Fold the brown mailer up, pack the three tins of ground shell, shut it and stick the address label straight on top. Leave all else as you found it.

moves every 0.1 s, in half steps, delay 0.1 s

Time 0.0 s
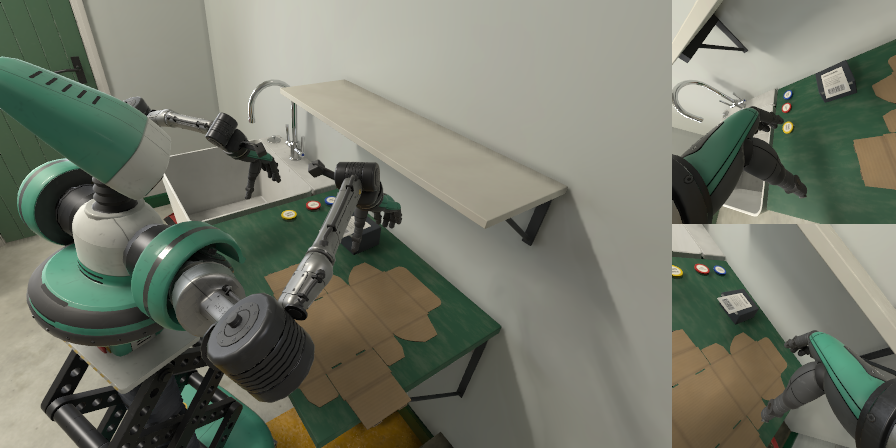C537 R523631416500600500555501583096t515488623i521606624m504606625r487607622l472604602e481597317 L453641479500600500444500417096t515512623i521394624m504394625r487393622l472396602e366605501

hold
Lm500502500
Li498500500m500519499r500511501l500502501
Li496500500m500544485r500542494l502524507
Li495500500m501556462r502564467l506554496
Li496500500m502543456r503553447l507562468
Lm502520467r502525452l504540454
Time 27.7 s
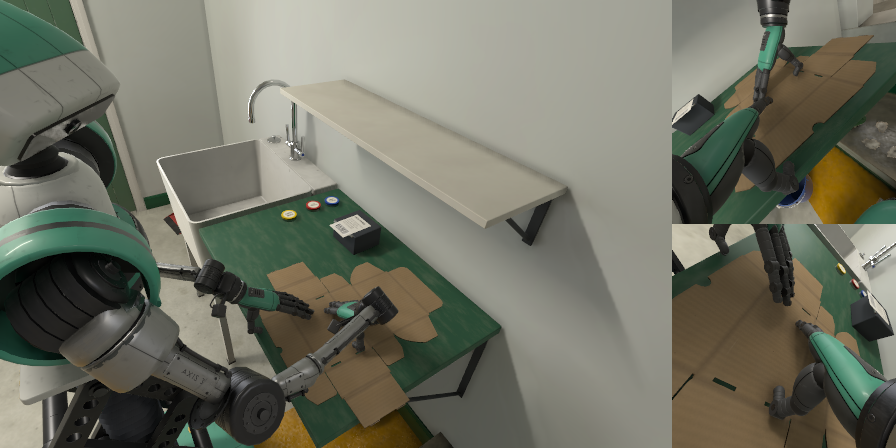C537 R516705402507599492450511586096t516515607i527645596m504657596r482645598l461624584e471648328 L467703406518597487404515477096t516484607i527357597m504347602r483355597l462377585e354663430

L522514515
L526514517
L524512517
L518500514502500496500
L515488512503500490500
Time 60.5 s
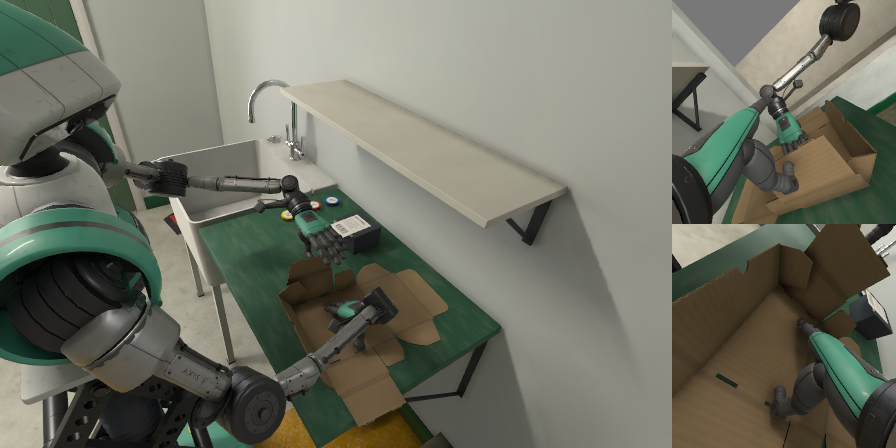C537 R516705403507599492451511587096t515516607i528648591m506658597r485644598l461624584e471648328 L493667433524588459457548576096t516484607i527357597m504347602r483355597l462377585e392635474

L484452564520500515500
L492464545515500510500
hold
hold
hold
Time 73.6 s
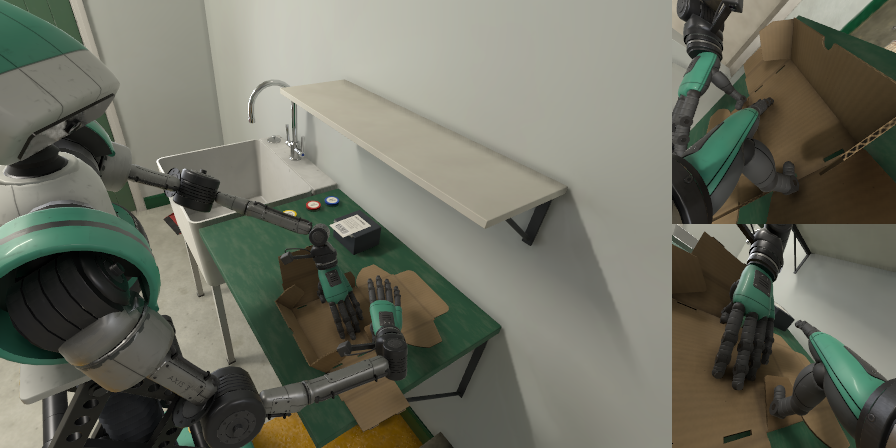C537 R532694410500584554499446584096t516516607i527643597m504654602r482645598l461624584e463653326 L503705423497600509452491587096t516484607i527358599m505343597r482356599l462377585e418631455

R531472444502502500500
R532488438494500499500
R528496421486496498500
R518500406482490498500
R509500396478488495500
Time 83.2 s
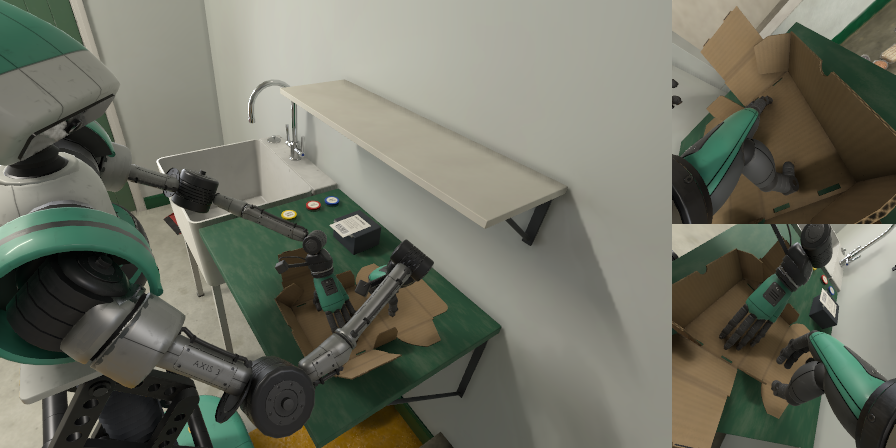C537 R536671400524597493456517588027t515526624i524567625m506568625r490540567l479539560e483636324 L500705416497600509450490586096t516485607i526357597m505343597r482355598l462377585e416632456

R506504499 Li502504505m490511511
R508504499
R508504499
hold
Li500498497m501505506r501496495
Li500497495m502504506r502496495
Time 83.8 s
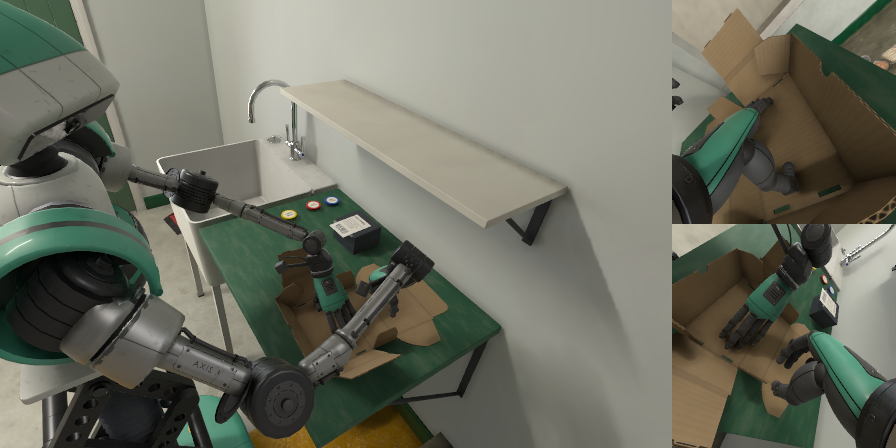C537 R536671399524597493456517588027t515526624i524567625m506568625r490540567l479539560e483635324 L500705416497600509451491586096t516485607i527358598m504344598r482356599l462377585e416632456

R506508501 Li501496494m503504506r502496495
R508524499500502500500 Lm501504506r501496495
R510542499 Li500499500m499510512r500496495
R512552498 Li500502503m496510512r499499498
R512550498
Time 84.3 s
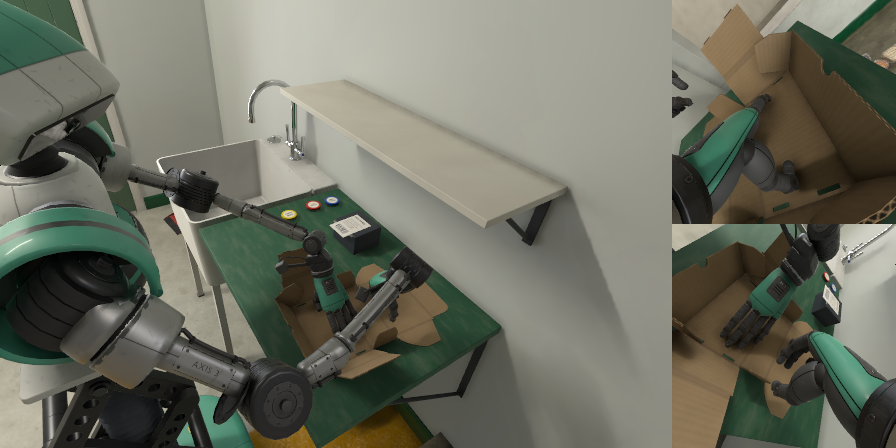C537 R536676399524597493457517589027t515526624i524567625m506568625r490540567l479539560e482636324 L500705416496599509450490586096t516483607i527353593m507342596r483350592l462377585e416632456

R512548498
R512546498 L496532501
R514544498
R514542498
R514540498
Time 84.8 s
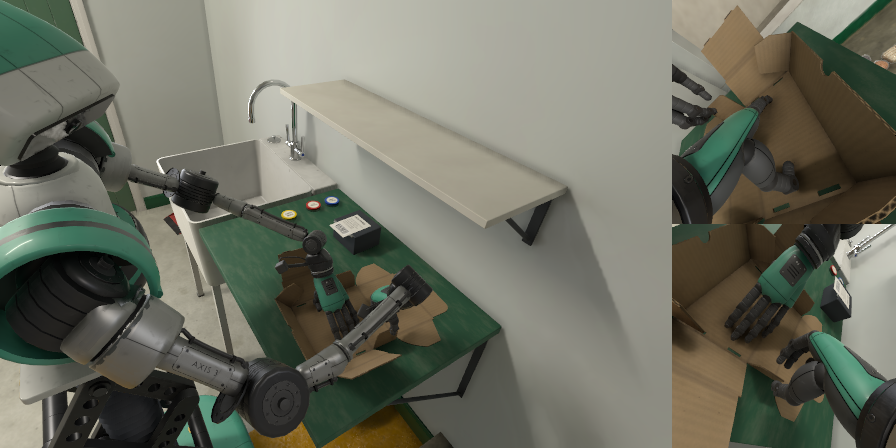C537 R538687399524597493457517588027t515526624i524567625m506568625r490540567l479539560e481638326 L500705416496600509450490586096t516484607i527356595m506342597r483351592l462377585e416632456

R512536498
R510524497
hold
hold
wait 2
Rt500502500i500498500m500498500
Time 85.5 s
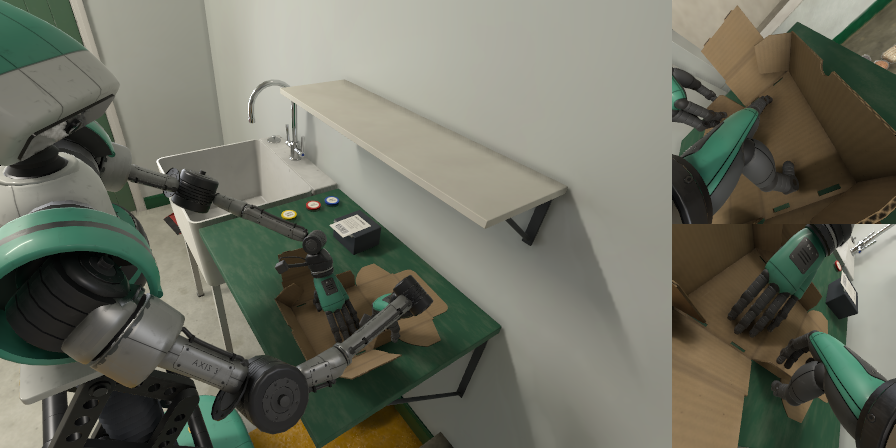C537 R540692398524597493457517589027t515526624i524567625m506568625r490540567l479539560e480639327 L500705416496600509450490586096t516484607i527356595m506342597r483351592l462377585e416632456

Rt500504500i500496500m500496500
Rt500504500
Rt500504500i500496500m500496500
Rt500503500i500496500m500496500
Rt500503500i500496500m500496500
Rt500503500i500496500m500496500
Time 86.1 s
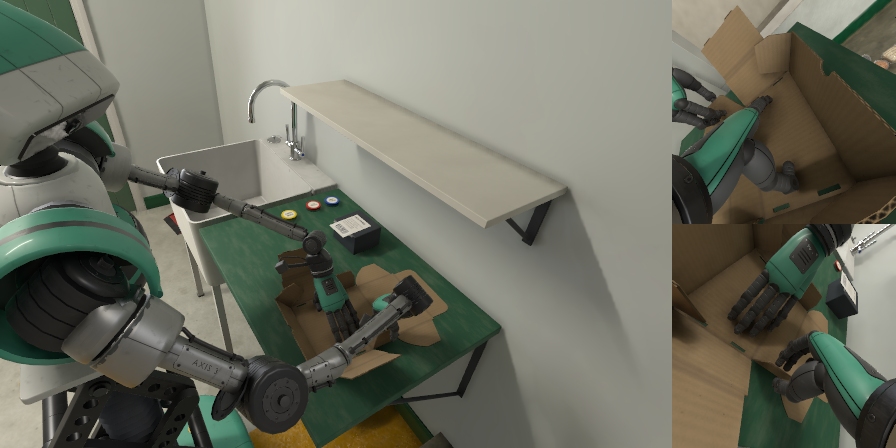C537 R540692398524597493457517589016t515531624i524561625m506562625r490540567l479539560e480639327 L500705416496600509450490586096t516484607i527356595m506342597r483351592l462377585e416632456

Rt500504500i500496500m500496500
Ri500495500m500496500
Rt500504500i500495500m500496500
Rt500504500i500495500m500496500
Rt500504500i500495500m500496500
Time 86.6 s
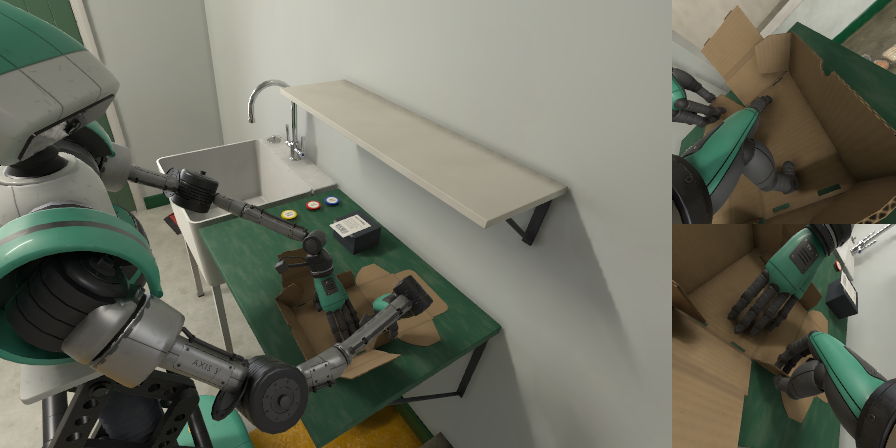C537 R540692398524597493457517589004t515536624i524555625m506556625r490540567l479539560e480639327 L500705416496600509450490586096t516484607i527356595m506342597r483351592l462377585e416632456

Rt500502500i500498500m500496500
Rt500505498i499497498m500499499r500500499
Rt501517493i497492496m500494496r500500497l500500498
Rt503528487i496486494m499489493l500500497
Rt504530485i496484493m499487492r500500497
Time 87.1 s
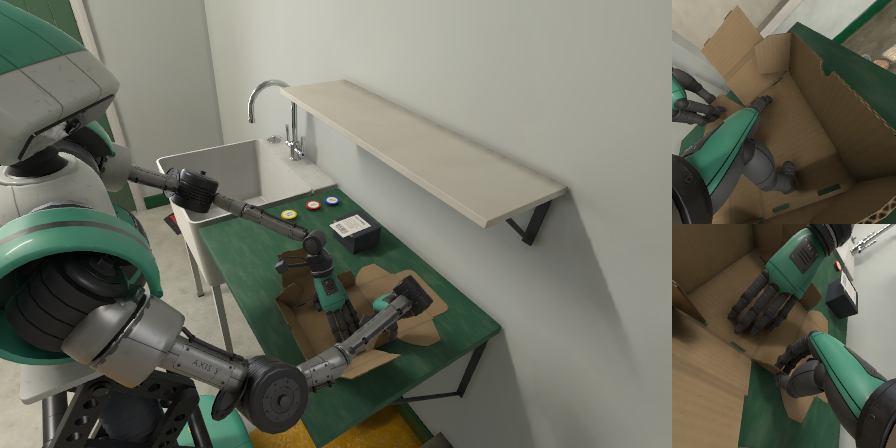C537 R540692398524597493457517589000t515539624i523553625m506553624r490540565l479539559e480639327 L500705416496600509450490586096t516484607i527356595m506342597r483351592l462377585e416632456

Rt504528486m499487493r500500497l501500497
Rr500500497
Ri497484492r500500497l501501498
Rr500500497l500500498
hold
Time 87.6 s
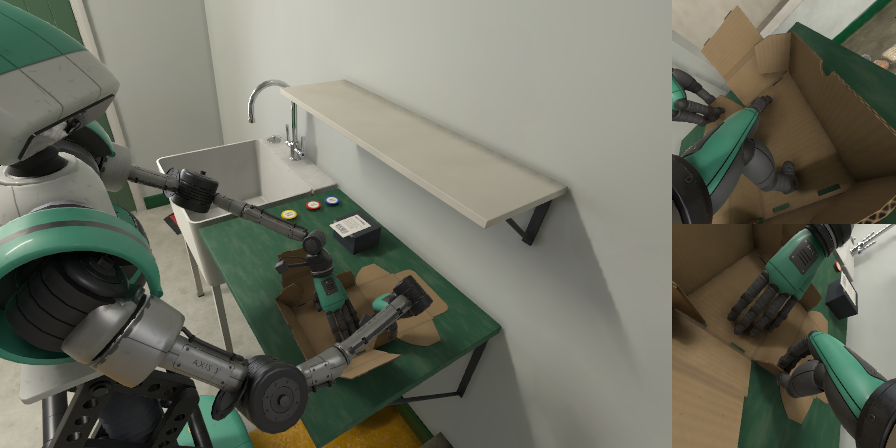C537 R540692398524597493457517588000t515540623i519553625m506553624r490540561l479540555e480639327 L500705416496600509450490586096t516484607i527356595m506342597r483351592l462377585e416632456

R504500499i502484493r500501497l500500498
R500496498500502498500
R495492495
R493490493501504496500t503528486i502483492r500501499l500501499
R489490491501504496500
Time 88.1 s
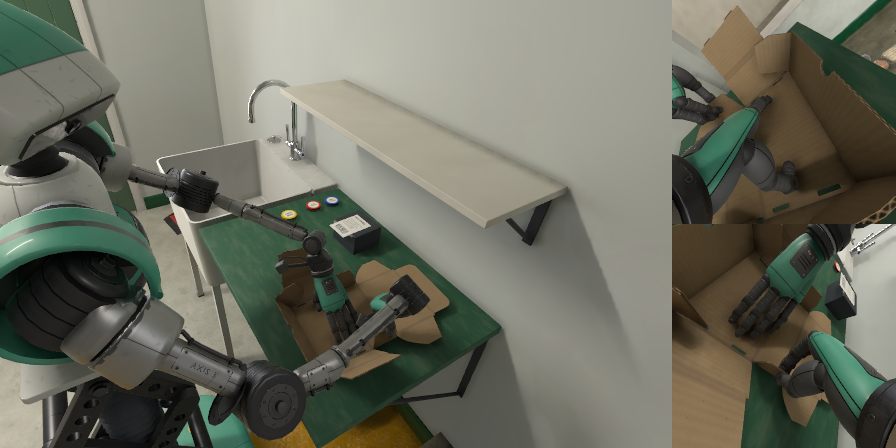C537 R538691398525597493457517589000t515540623i517552625m506553624r490540558l479540552e480640325 L500705416496600509450490586096t516484607i527356595m506342597r483351592l462377585e416632456

R485490490502504496500
R479490487502504496500i497487494r499501499l500501499
R476490485501504496500i495489495
R472492484501502496500
R470494484501502496500r500502499
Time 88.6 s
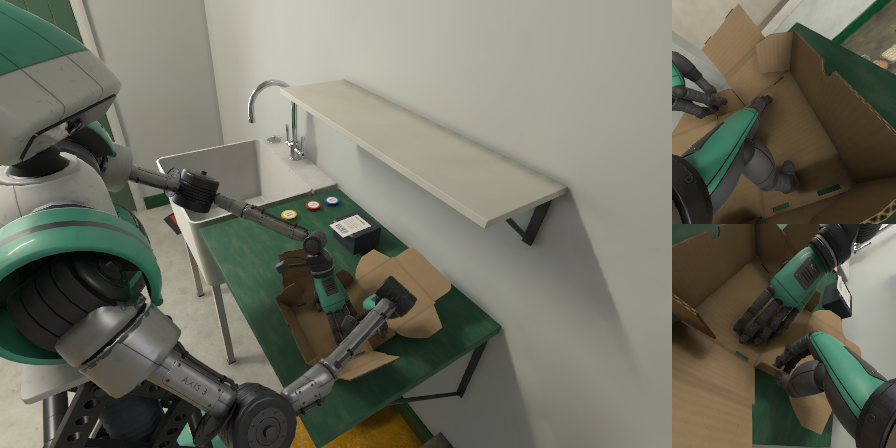C537 R534688395530595494462517591000t515539624i525552625m506552624r490542556l478542551e476642318 L500705416496600509450490586096t516483607i527356595m508342596r483351592l462377585e416632456

R466498483502504496500i496487494
R464504483503504494500
R464510483501504494500
R466516483501504496500
R470520484501504496500
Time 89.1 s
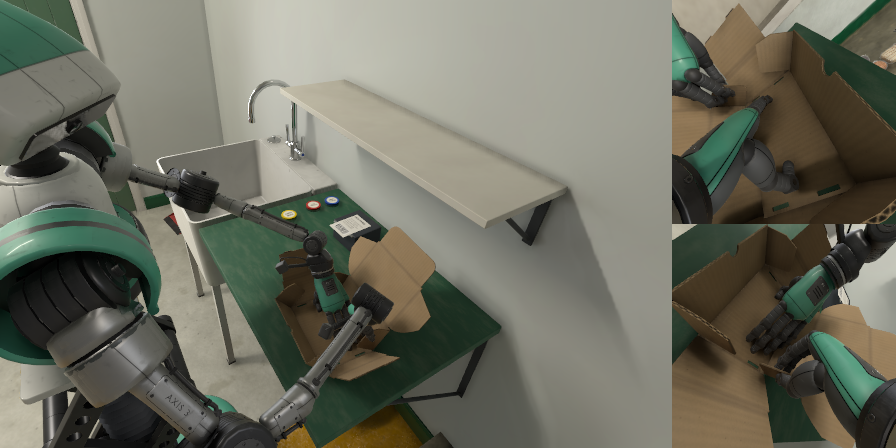C537 R525688392536593496466517592000t513539623i523552625m506552623r490543556l478542551e469645306 L500705416496600509451490586096t516483606i527356595m508342596r483351592l462377585e416632455

R474524485501504496500
R477526487500504498500
R483528490500504500500t506529486i497486494m499489495
R489530494
R497530496498502502500
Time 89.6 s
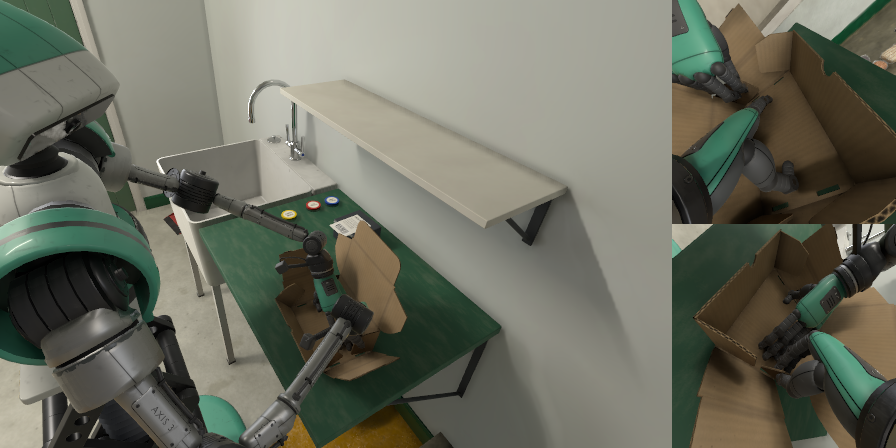C537 R520692390540592497469517594000t513539623i522552625m507552623r490543556l478542551e465646301 L500705415496600509450490586096t515483606i527356595m507342596r483351592l462377585e416632455

R500526498
R504522499
R506520499
hold
hold
